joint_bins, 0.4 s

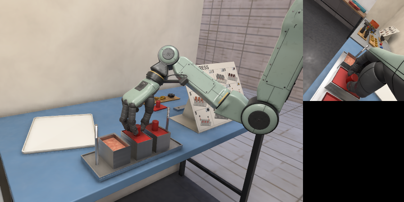R joints -26 3 116 34 -98 -53, 398 289 105, 1 2 -100, -1 100 2, 14, tips 19 40 148, 31 72 150, 8 73 150, -13 52 67. Torso joints 690. Base. Camera -175 680 448, 75 -58 -33, -59 -80 6

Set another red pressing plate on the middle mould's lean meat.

127 129 124 127 131 127 0 127 126 129 128 129 128 128 130 128 128 128 128 128 128 128 128
